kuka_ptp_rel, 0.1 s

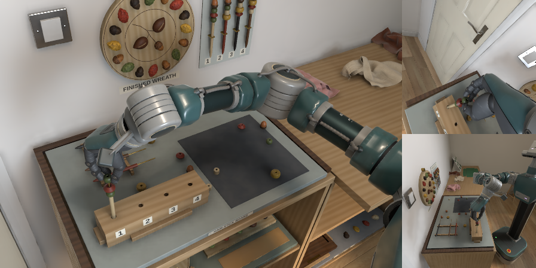R joints 95 17 -77 88 60 -91 66, 611 53 202, 0 0 -100, 100 2 0, 10, tips 15 33 124, 24 60 125, 6 56 125, -10 43 56, -22 42 51. Torso joints 577. Base. Camera 224 427 785, 33 -66 -67, -87 -49 5

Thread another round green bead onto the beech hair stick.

PTP_REL {A1 -0.37, A2 0.04, A3 -0.17, A4 0.17, A5 -0.33, A6 0.22, A7 0.20}
GRIP(0.0)
